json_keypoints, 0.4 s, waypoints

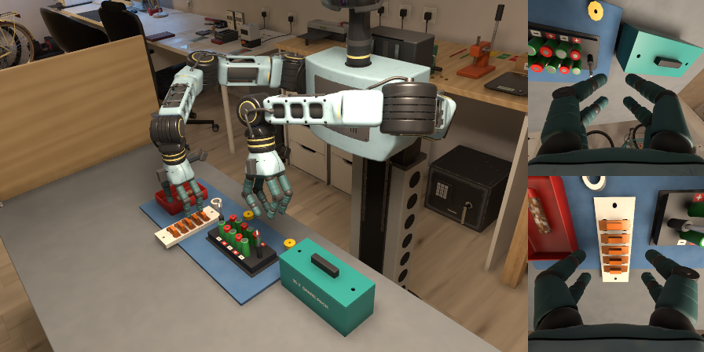R 541 -168 96, 0 0 -100, -1 100 0, 78, tips 19 -47 131, 19 47 131, -19 47 131, -19 -47 131. L 466 110 182, 17 28 -95, -24 94 23, 23, tips 19 20 131, 19 -19 131, -19 -19 131, -19 19 131. Base. Camera 916 725 753, -49 -68 -53, -78 62 -8
{"right": {"points": [540.3, -168.3, 215.8, 541.3, -216.9, 95.6, 540.0, -119.1, 95.9], "thumb": [19.0, -47.4, 130.9], "index": [18.6, 46.6, 130.9], "middle": [-18.6, 46.6, 131.2], "ring": [-18.6, -46.5, 131.5]}, "left": {"points": [445.1, 76.5, 295.2, 460.7, 130.0, 186.8, 471.1, 89.3, 176.8], "thumb": [18.8, 19.9, 131.1], "index": [18.6, -19.4, 131.2], "middle": [-18.6, -19.2, 130.6], "ring": [-18.6, 18.8, 130.9]}, "base": [0.0, 0.0, 0.000]}

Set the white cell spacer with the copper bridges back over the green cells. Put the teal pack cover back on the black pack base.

{"right": {"points": [540.1, -168.6, 215.9, 541.2, -217.2, 95.8, 539.8, -119.2, 96.1], "thumb": [19.0, -47.3, 130.3], "index": [18.6, 46.9, 130.9], "ring": [-18.6, -45.9, 130.8]}, "left": {"points": [443.5, 170.2, 299.4, 467.3, 203.0, 184.5, 440.4, 170.5, 177.6], "thumb": [18.8, 20.0, 131.1], "index": [18.6, -19.5, 131.2], "middle": [-18.6, -19.5, 130.6], "ring": [-18.6, 19.2, 131.0]}}
